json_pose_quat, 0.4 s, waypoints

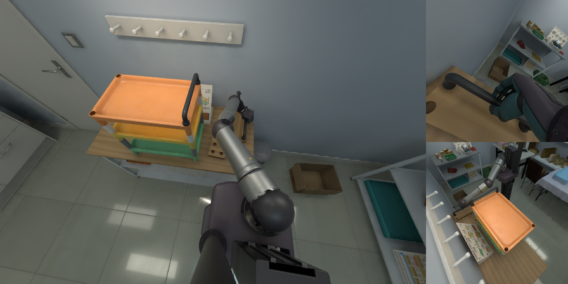R 719 9 92, 12 0 -99, 0 -100 0, 17, tips 15 29 124, 21 62 125, 4 62 126, -13 61 122, -27 59 109. Base. Camera 9 164 958, 48 7 -88, 14 -99 0
{"arm": {"position": [0.719, 0.009, 0.092], "rotation": [0.001, -0.998, 0.001, -0.059], "gripper": 0.017, "thumb": [0.015, 0.029, 0.124], "index": [0.021, 0.062, 0.125], "middle": [0.004, 0.062, 0.126], "ring": [-0.013, 0.061, 0.122], "little": [-0.027, 0.059, 0.109]}, "base": [0.000, 0.000, 0.000]}

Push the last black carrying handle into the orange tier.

{"arm": {"position": [0.716, 0.009, 0.126], "rotation": [0.001, -0.998, 0.002, -0.059], "gripper": 0.003, "thumb": [0.016, 0.042, 0.121], "index": [0.021, 0.056, 0.123], "middle": [0.004, 0.058, 0.125], "ring": [-0.013, 0.059, 0.121]}}
